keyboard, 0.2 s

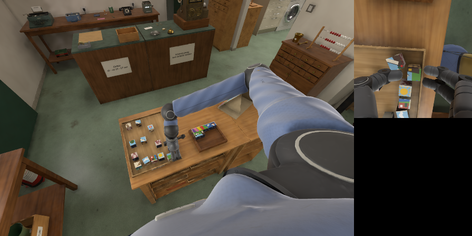R -31 882 439, 0 100 1, 38 1 -93, 44, tips 0 -34 158, 15 33 160, -15 32 160. Base. Head -28 50. Camera 959, 0 77 64, 100 0 0

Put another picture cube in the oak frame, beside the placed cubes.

> a12 f8 s9 x1
